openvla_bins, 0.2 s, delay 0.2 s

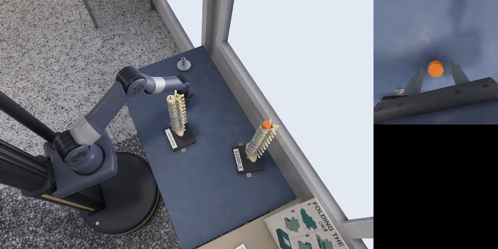R -20 -115 1443, 3 42 91, 82 -53 22, 56. Base. Camera 1287, -3 -42 -91

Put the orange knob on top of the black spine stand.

128 128 128 128 128 128 33 128 128 128
